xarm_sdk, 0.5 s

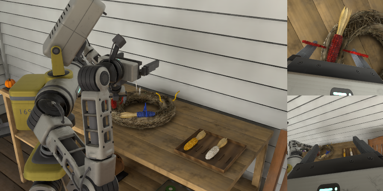R 337 -192 581, 48 87 -7, 87 -48 -4, 110. L 175 555 83, -13 49 -86, 97 25 0, 110. Base. Camera 361 -1058 864, -1 91 -42, 100 1 0
right.set_servo_cartesian([336.5, -192.4, 581.4, -148.9, -85.3, 30.0])
right.set_gripper_position(850)
left.set_servo_cartesian([175.2, 555.4, 83.2, -179.8, -30.2, 104.1])
left.set_gripper_position(850)
base.move(0.0, 0.0, 0.0)

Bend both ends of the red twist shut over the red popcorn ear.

right.set_servo_cartesian([336.5, -192.1, 581.5, -148.9, -85.4, 30.0])
left.set_servo_cartesian([175.1, 555.9, 82.9, -179.6, -30.2, 104.0])
left.set_gripper_position(394)
